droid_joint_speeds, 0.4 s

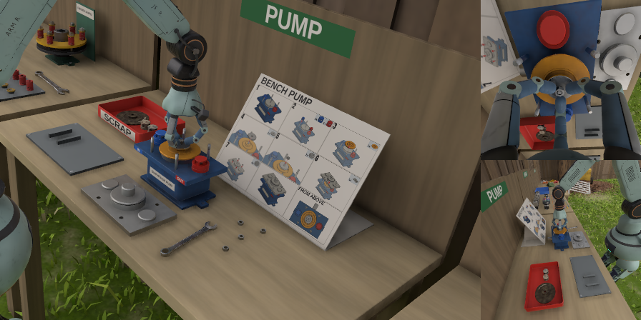R joints 10 20 108 2 44 -156, 449 -83 130, 1 0 -100, -81 59 -1, 17, tips 0 -17 133, 14 9 133, -15 8 133. Torso joints 287. Base. Camera -324 -1022 758, 64 60 -48, 73 -68 12

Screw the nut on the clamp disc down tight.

[0.00, 0.00, 0.00, -0.01, 0.00, 0.46, 0.94, 0.000, 0.004, -0.002, -0.014, -0.008, 0.002, 0.012, -0.005, 0.000, 0.000, 0.000, 0.000, 0.000]
